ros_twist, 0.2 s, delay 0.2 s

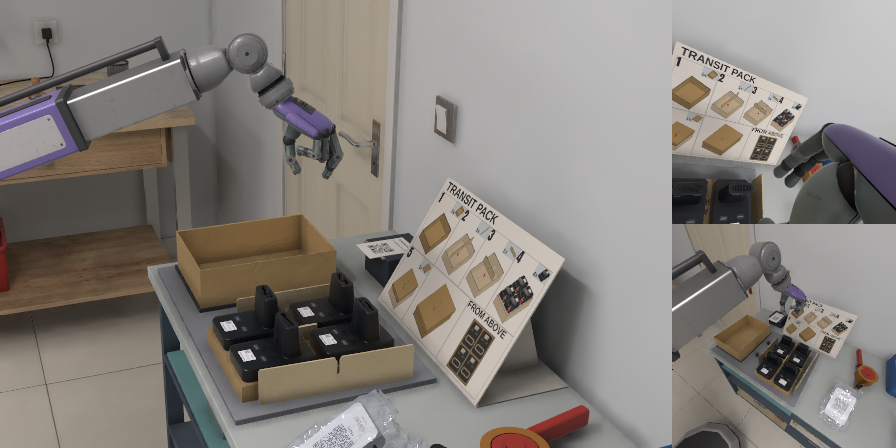R 761 -174 379, 0 1 -100, 87 -50 -1, 39, tips 15 19 122, 23 73 123, 6 73 123, -9 31 79, -18 32 71. Base. Camera 300 -1662 945, 30 87 -40, 95 -31 2

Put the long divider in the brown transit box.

twist: {linear: {x: 0.026, y: -0.115, z: -0.205}, angular: {x: 0.02, y: 0.01, z: -0.70}}
gripper: {position: 0.015}
thumb: {thumb_x: 0.005, thumb_y: 0.052, thumb_z: -0.020}
index: {index_x: -0.005, index_y: -0.047, index_z: -0.010}
middle: {middle_x: 0.000, middle_y: -0.042, middle_z: -0.015}
ring: {ring_x: 0.001, ring_y: -0.004, ring_z: -0.016}
little: {little_x: 0.000, little_y: -0.001, little_z: -0.016}
cmd_vel: {linear: {x: 0.000, y: 0.000}, angular: {z: 0.00}}
